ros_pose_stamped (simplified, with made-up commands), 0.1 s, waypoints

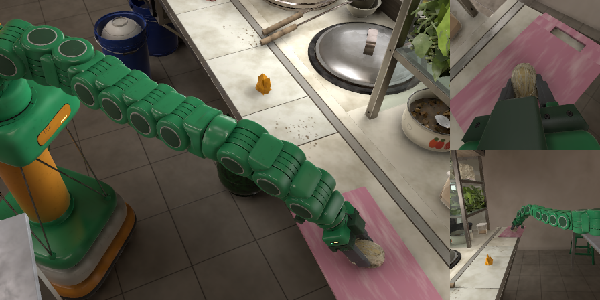R 1084 -67 834, 67 3 -75, 6 -100 1, 44. Camera 969 -600 1713, -24 60 -76, 93 37 0
pose: {position: {x: 1.0836, y: -0.0670, z: 0.8343}, orientation: {x: -0.934, y: -0.029, z: -0.357, w: 0.006}}
gripper: {position: 0.0440}

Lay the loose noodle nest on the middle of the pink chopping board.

pose: {position: {x: 1.0836, y: -0.0669, z: 0.8338}, orientation: {x: -0.934, y: -0.028, z: -0.357, w: 0.006}}
gripper: {position: 0.0700}
